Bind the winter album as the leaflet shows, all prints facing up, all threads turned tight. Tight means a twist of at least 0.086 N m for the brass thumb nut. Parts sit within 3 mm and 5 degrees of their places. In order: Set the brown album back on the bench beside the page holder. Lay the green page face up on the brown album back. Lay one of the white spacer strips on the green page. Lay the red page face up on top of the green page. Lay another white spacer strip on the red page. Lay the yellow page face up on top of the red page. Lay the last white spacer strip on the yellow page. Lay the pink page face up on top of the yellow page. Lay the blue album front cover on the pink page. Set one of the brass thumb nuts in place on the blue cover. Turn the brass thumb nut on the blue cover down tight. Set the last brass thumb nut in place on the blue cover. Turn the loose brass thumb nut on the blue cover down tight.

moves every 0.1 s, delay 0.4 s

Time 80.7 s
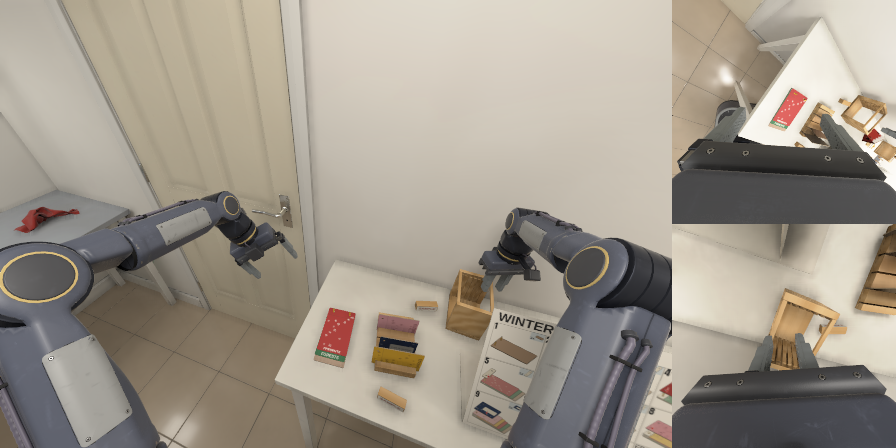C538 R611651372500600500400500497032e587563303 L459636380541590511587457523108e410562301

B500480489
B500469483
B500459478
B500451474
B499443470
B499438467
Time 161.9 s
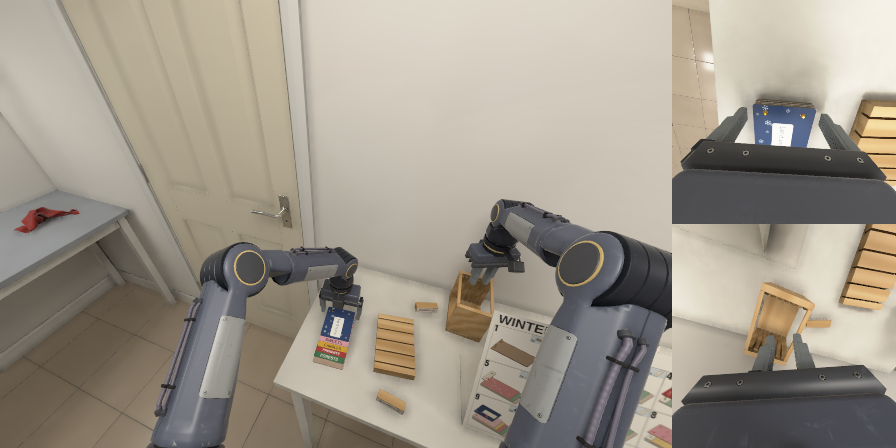C538 R601646374500600500400500497026e582559302 L504688376500600500597500474104e455588330

R530510487 L489451491502480496460
R525508489 L485463487501472495460
R517505493 L482472488501469494500
R511502495 L482475488501468494500e484470478
R504500497 L482477487501469494460e487472477
L483476487501469494460
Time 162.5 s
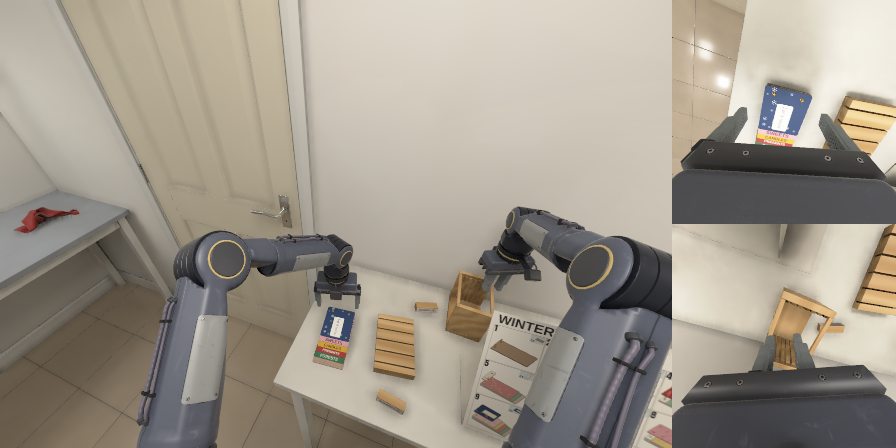C538 R610650370500600500400500497026e585561301 L500672374504600502600496495104e450577326

L482477487501468494460
L482477488501468494460
L482477488502468494460
L482476487502468494460
L481476487501469494473
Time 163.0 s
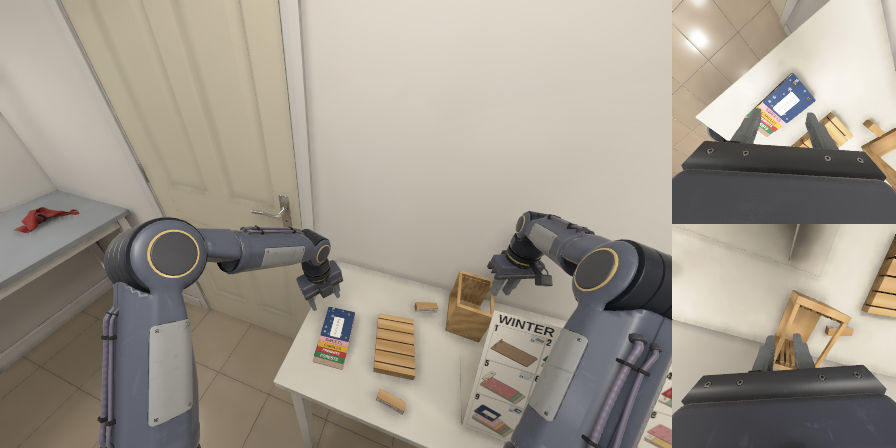C538 R615652368500600500400500496026e588562301 L492659368512599509585485551064e441561313

L481476488501468494500
L481477488501469495500
L482477487501469494500
L481477487501468494500
L480477487501467494500
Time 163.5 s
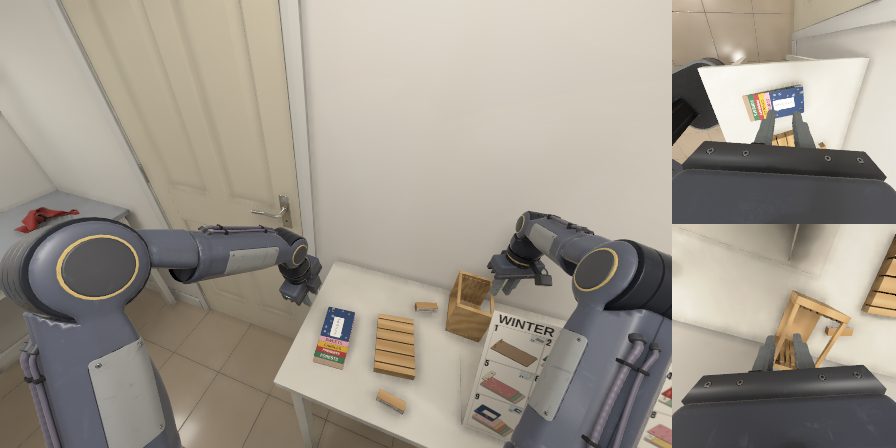C538 R615652368500600500400500497026e588562301 L482647362515597520540476588024e435549297

L480476488501468494500
L480476488501468494500
L480477487501468494500
L481478487502468495500
L481478486501469495500
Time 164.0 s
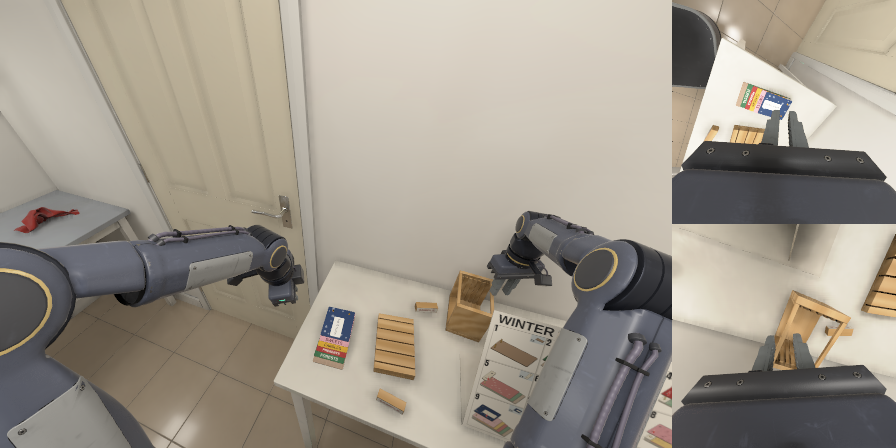C538 R615652369500600500400500497026e588562301 L472635355510595530482472594012e432541280

L481477487501469494500
L483481489501474495500
L487485491501479496500
L490488492501484497500
L492491494501488498500
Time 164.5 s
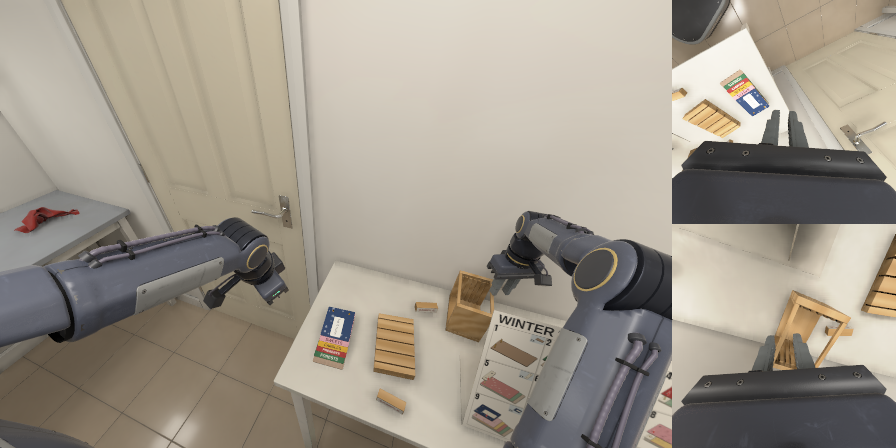C538 R615652369500600500400500497026e588562301 L462623349501593536430475567012e427538265

L495495497500493499500
hold
L500500499
hold
hold
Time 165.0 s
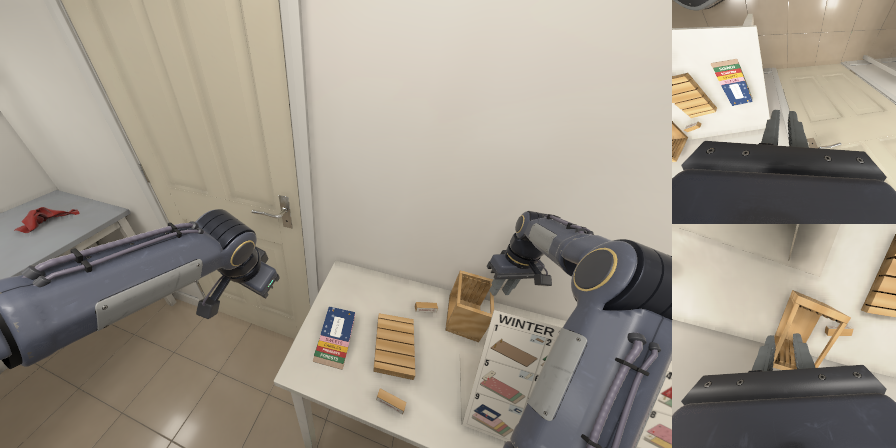C538 R615651369500600500400500497026e588562301 L456616346495593537411479541012e423539258

hold
R500499499
hold
hold
R500499499
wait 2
B500498499
B500492496
B499482492
B498472488
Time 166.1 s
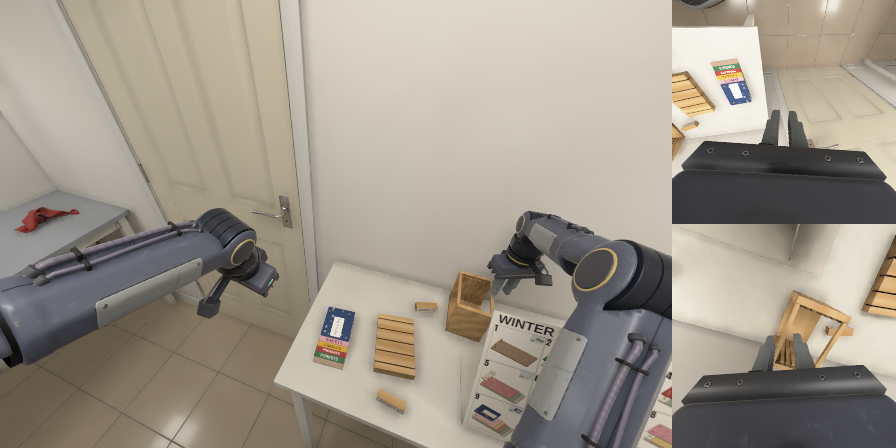C538 R615651369500600500400500497026e588562301 L456616346495593536411479540012e423539258

B498463484
B498455479
B497449476
B496442473
B496437471
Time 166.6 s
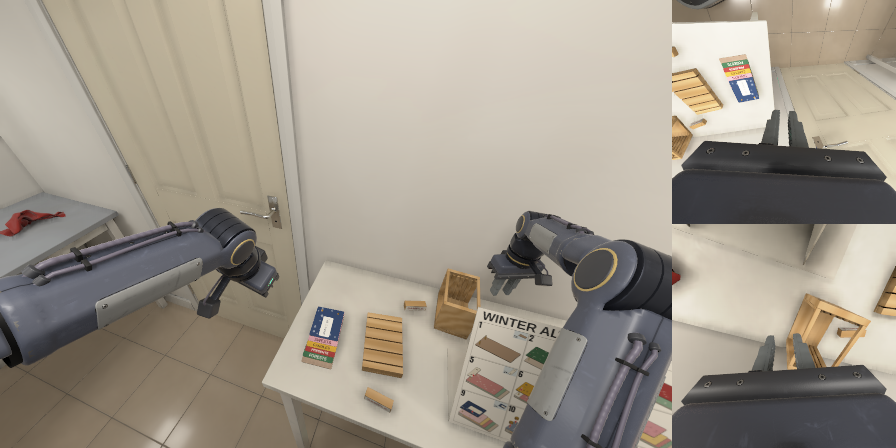C538 R615651369500600500400500497026e587562302 L457616346495593536411480540012e422539258

B495434469
B495431468
B495430468
B495429468
B495430468
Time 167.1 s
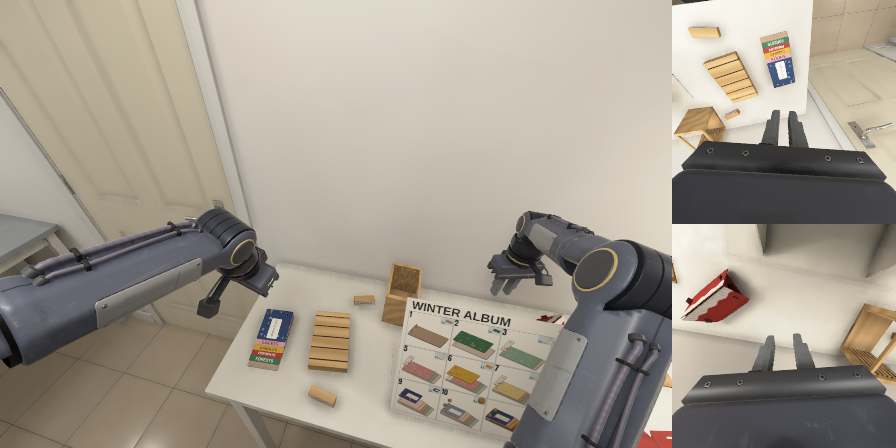C538 R615651369500600500400500497026e589562301 L457616345495593536411479540012e424539258

B496432468
B496436470
B496442473
B496448477
B497455479
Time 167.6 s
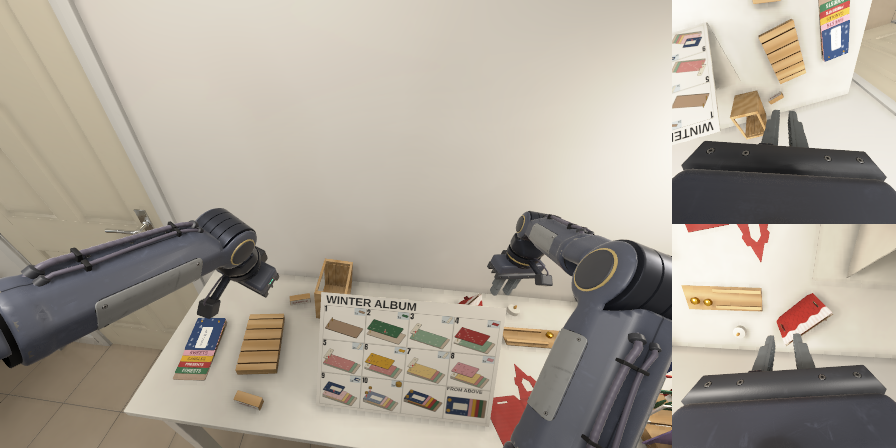C538 R615652369500600500400500497026e584562302 L456616345495593536411479540012e419539257

B498463483
B499472487
B499481491
B500491496
hold
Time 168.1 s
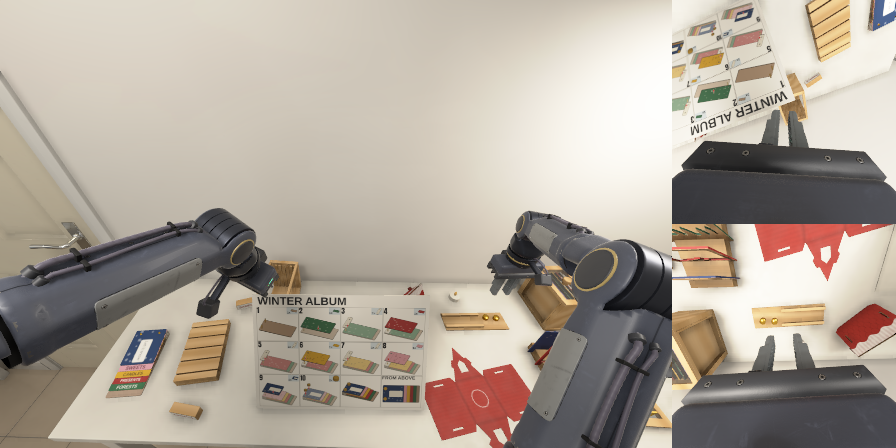C538 R615652369500600500400500497026e585562302 L456616346495593536411479540012e420539258

hold
hold
hold
hold
hold
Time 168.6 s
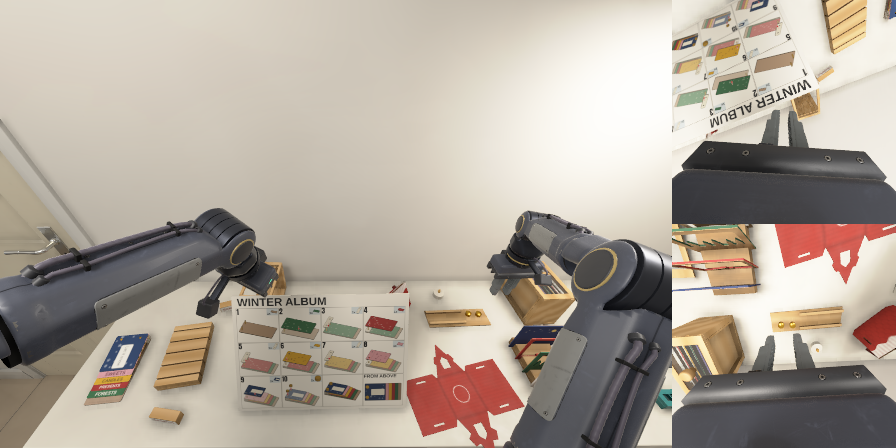C538 R615651369500600500400500496026e588562301 L456616346495593536411479540012e423539258

hold
R501516507
R503534514
R504547518
R504547517
R502543512
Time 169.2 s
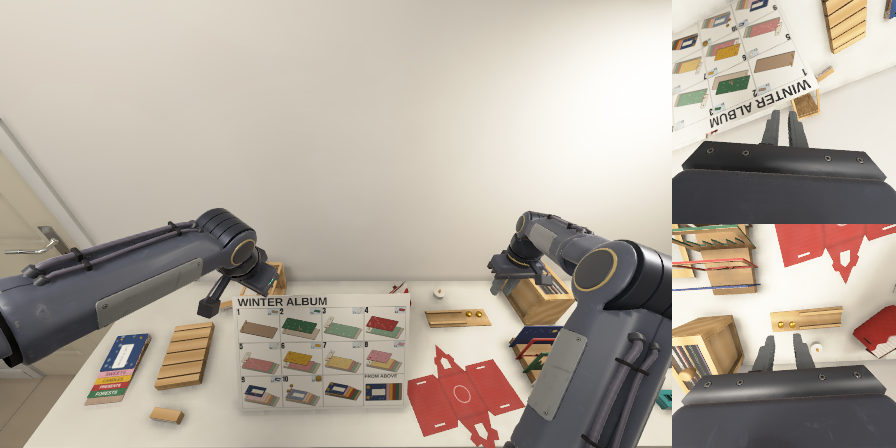C538 R615651369500600500400500497026e588562301 L456616346495593536411479540012e423539258

R502535506
R500526502
R500516500
R499507499
R500501499
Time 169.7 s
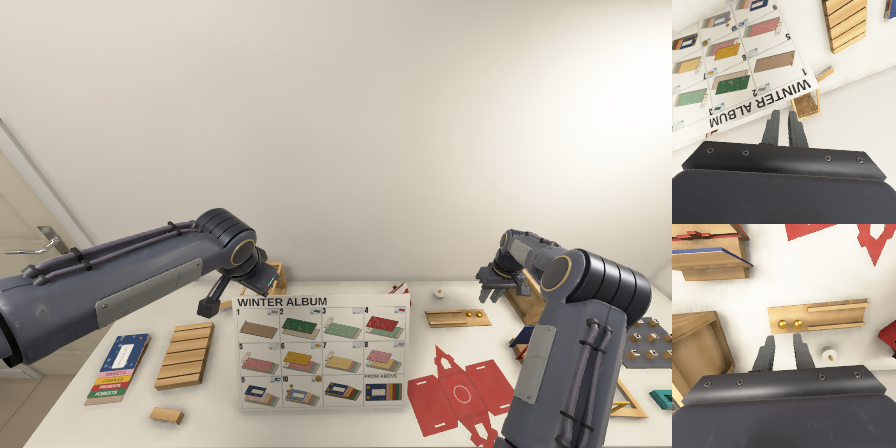C538 R617673377500600500400500497026e591577312 L456616346495593536411479540012e423539258

hold
hold
hold
hold
hold
R500513499
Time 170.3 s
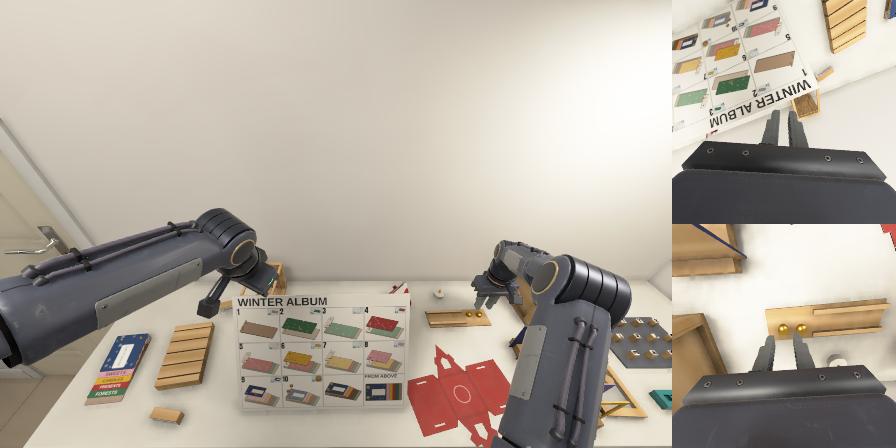C538 R617681378500600500400500497026e592582315 L456616346495593536411479540012e423539258

R500525499
R500525499
R500516500
R500507499
R499502499
hold
R499499499500500500474
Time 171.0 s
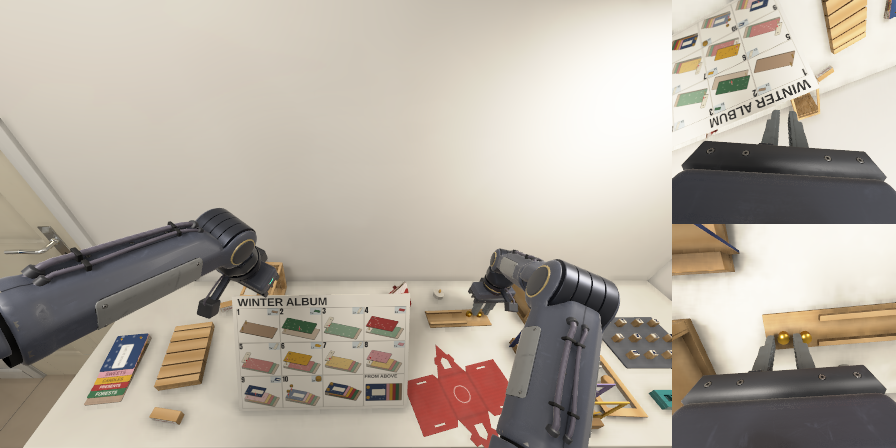C538 R618690378500600500400500497026e592587317 L456616346495593536411479540012e423539258

hold
hold
hold
hold
hold
hold
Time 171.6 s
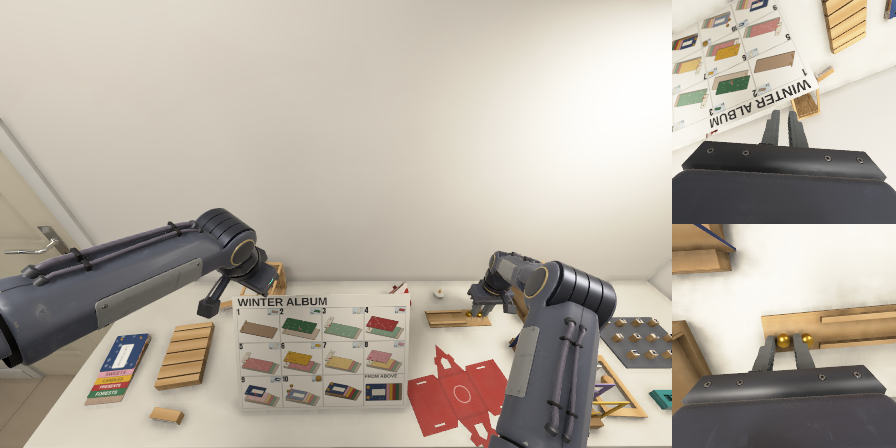C538 R617692378500600500400500497023e593588318 L456616345495593536411479540012e423539258

hold
R494476500 L514508491
R485454500 L529518483
R466451502500499499500 L541525476
R449465502 L545527475
R439473503499499500500 L547529475
R436475504500498501500 L549530473
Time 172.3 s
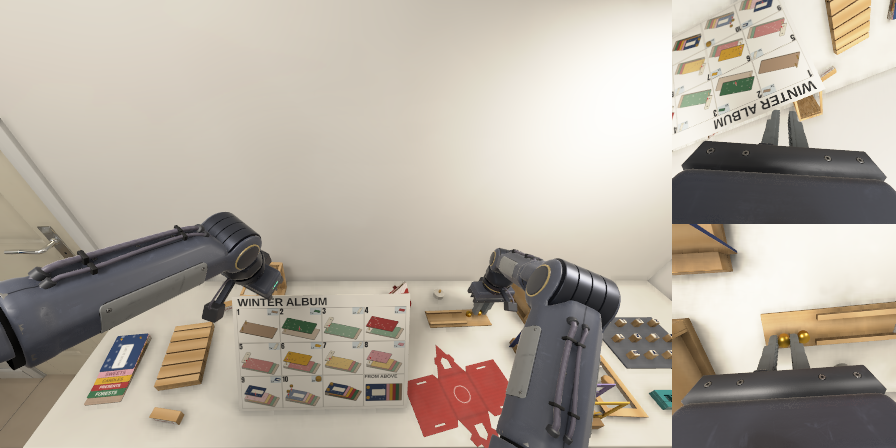C538 R616685378500600501400500497017e592586317 L461619343495593536411479540012e423539258

R436477503 L549529473
R437477503500499500500 L548529473
R435476503500499500500 L549530473
R435476504500499500500 L548530474
R437477503499499500500 L539530479
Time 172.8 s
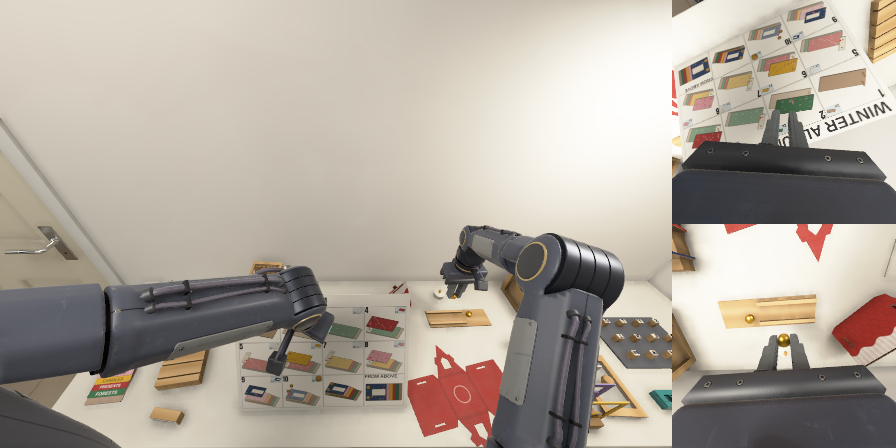C538 R588669380500600501400500494017e579569314 L485634330494593536411479540012e434537267

R437477503500498501500 L528531484
R435476503 L515527490
R439477503500499500500 L505518496
R445480503 L500510499
R456484502500499500500 L499503499
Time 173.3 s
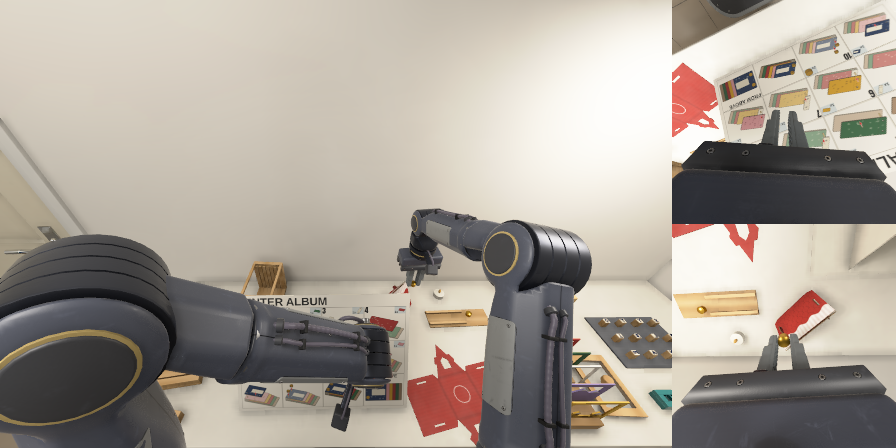C538 R554657382500600500400500492017e564562313 L508650318494593536411479540012e459538276

R468488501
R480492500
R490496500
hold
hold
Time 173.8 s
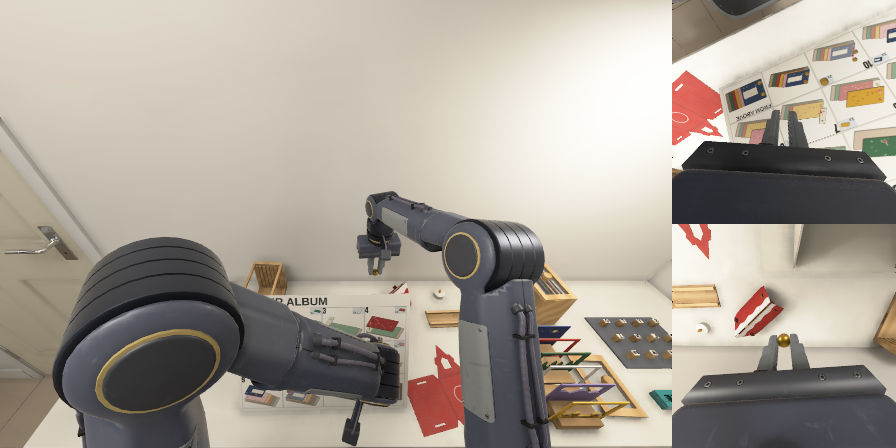C538 R527646384500600500400500490017e550561313 L511657317495593536411479540012e469541278

hold
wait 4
B500502501
B501508506
B501518512
B502528519
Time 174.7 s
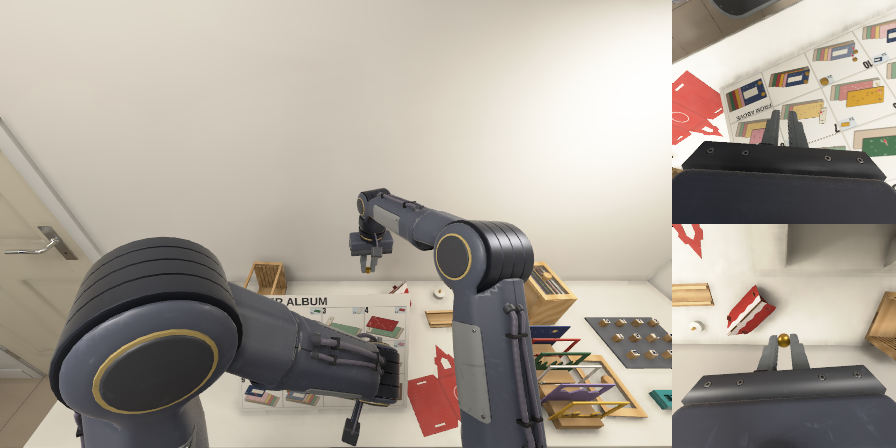C538 R523645384500600500400500490017e547561314 L511657317495593536411479540012e469541278

B502537524
B502544530
B502552535
B503557539
B503562542
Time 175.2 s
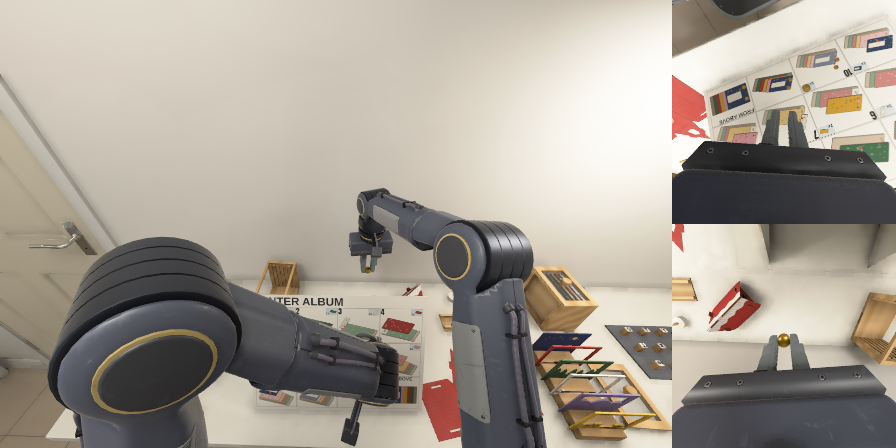C538 R523645385500600500400500490017e549561313 L511657317495593536411479540012e470541278

B503567546
B502571548
B502571549
B502572549
B503570547
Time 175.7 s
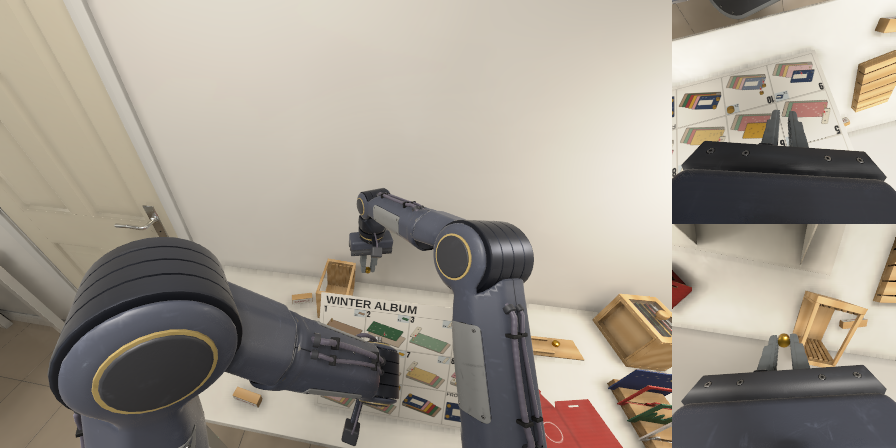C538 R523645384500600500400500490017e551561312 L511657316495593536411479540012e472541278

B503566545
B502563544
B502558540
B503554536
B503546531
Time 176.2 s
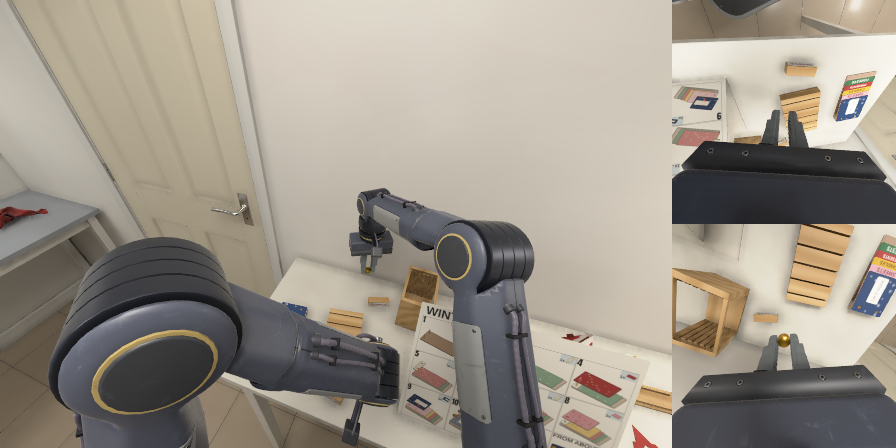C538 R523645384500600500400500490017e552561312 L511657316495593536411479540012e473541278

B502538526
B501529520
B501519513
B501510507
R503500499
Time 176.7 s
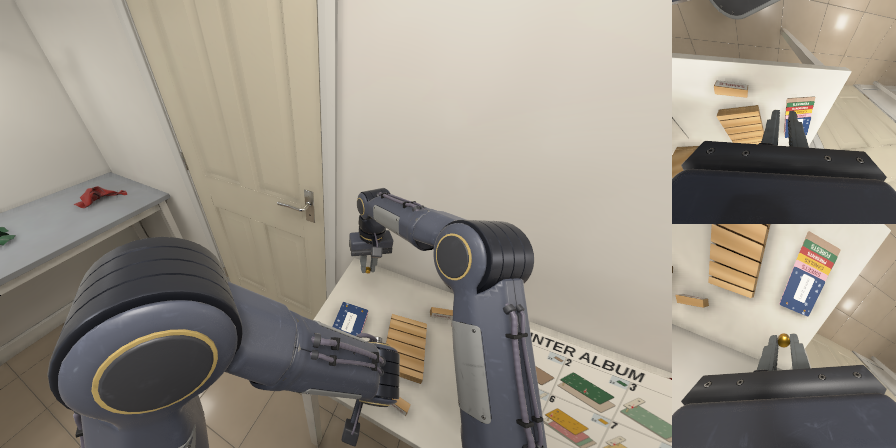C538 R524645384500600500400500490017e548561314 L512657316495593536411480540012e470541278

hold
hold
hold
hold
R500521500 L500510514
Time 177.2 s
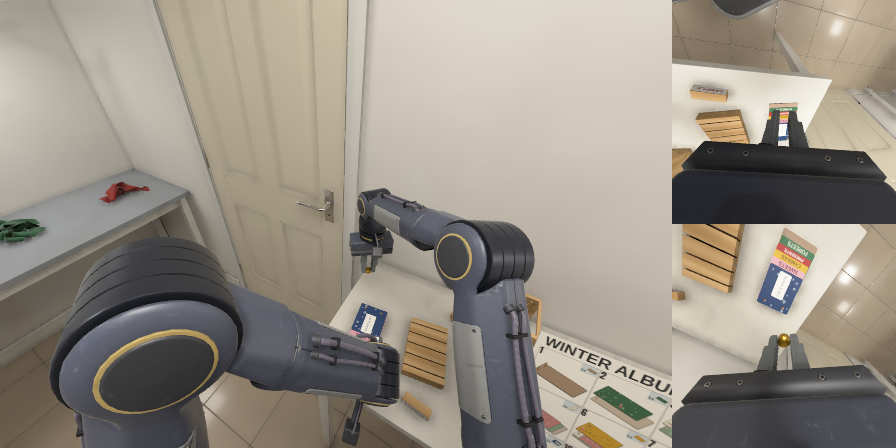C538 R524645384500600500400500490017e548561314 L512657316495593536411480540012e469541278

R500545500 L501520529
R501560501 L500527540
R501561501 L500529542
R500557500 L501532542
R500547500 L500532539
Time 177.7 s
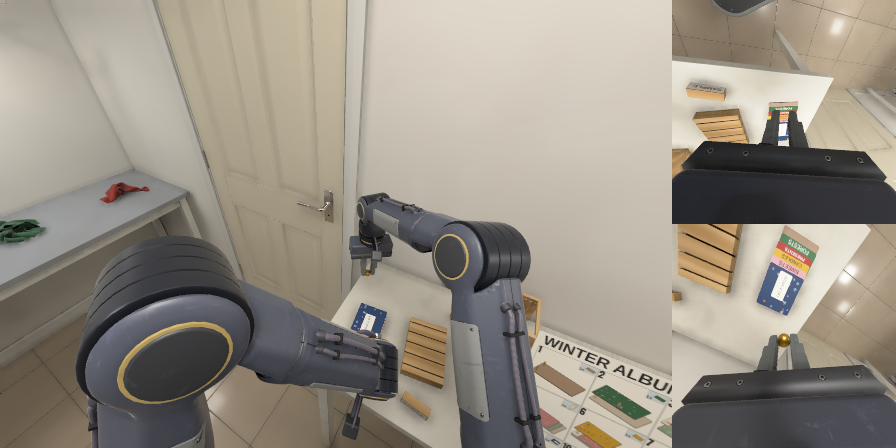C538 R524652385500600500400500490017e547562315 L511660321495593536411479540012e470542280

R500530500 L499530530
R500519499 L499528521
R500508499 L500521512
L499514506
L499507502
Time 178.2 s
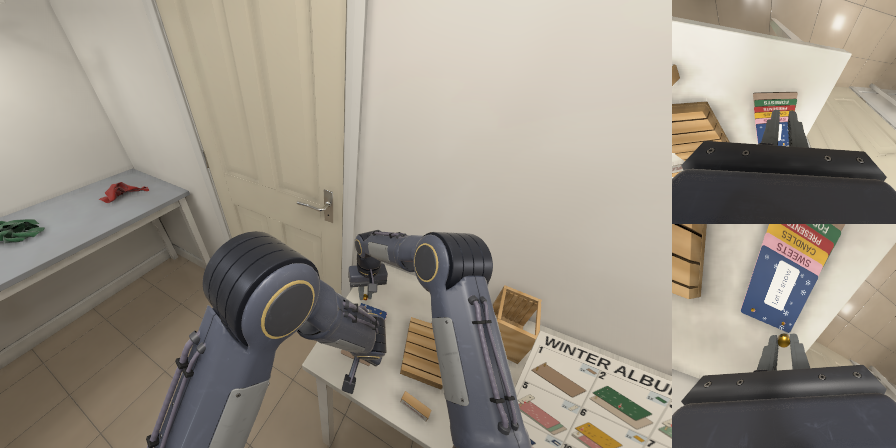C538 R524680385500600500400500490017e545575324 L512677342495593536411479540012e481554295

hold
hold
hold
hold
hold
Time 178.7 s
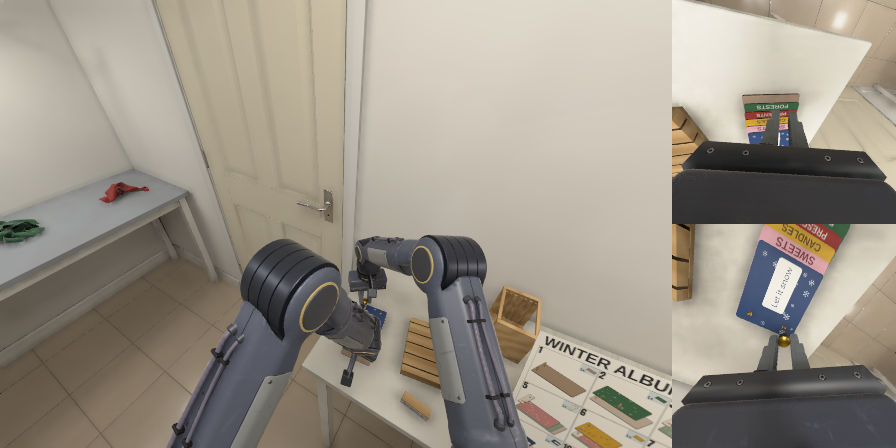C538 R524684385500600500400500490017e544578326 L512685347495593536411479540012e487561301

hold
L499506500
L499512500500501500500
L499512500
L500510499
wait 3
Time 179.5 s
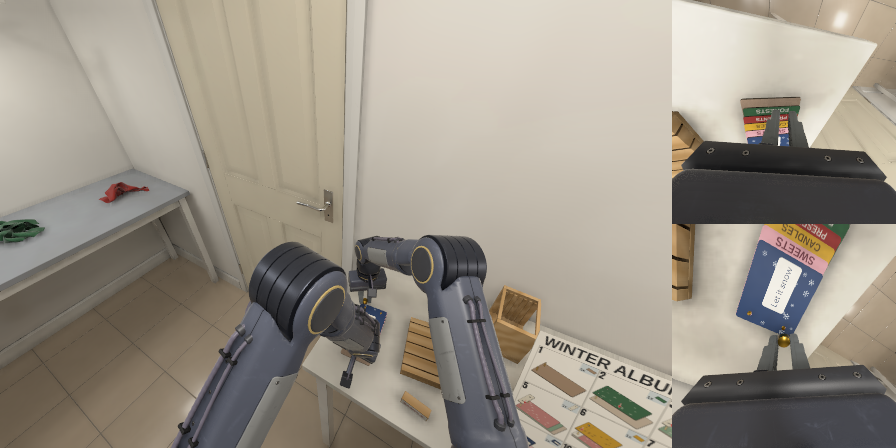C538 R524684385500600500400500490017e544578326 L511688347495593536411479541012e488563302

L499500499
L499501499
hold
hold
hold
R500501493500501500500 L500500499
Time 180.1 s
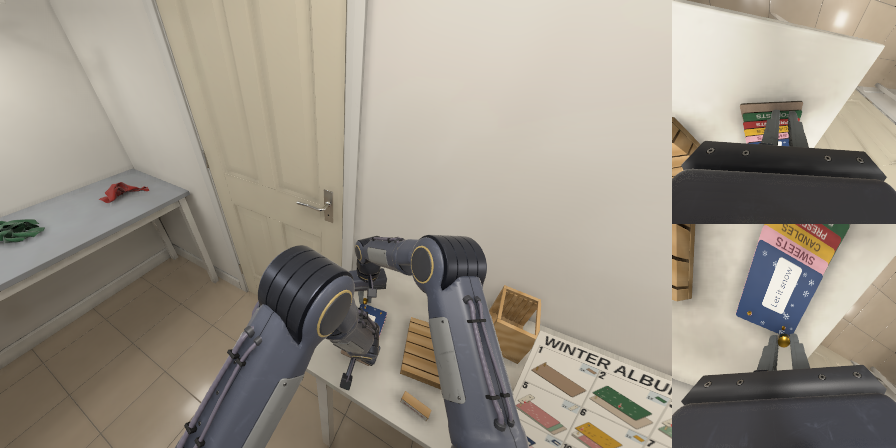C538 R524684385500600500400500490017e544578326 L511690348495593536411479541012e491565302

R501502488 L500501499
R500501490500501500500
R500500496 L499500500
L499500500
L499501499
L500501499
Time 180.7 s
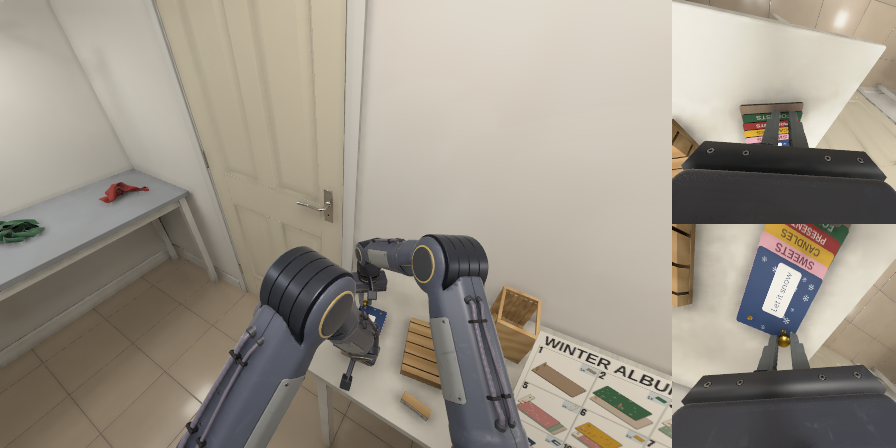C538 R524685383500600500400500491017e544577325 L511691347495593536411479541012e491565302

hold
hold
L500501499
R499500499
R499503499
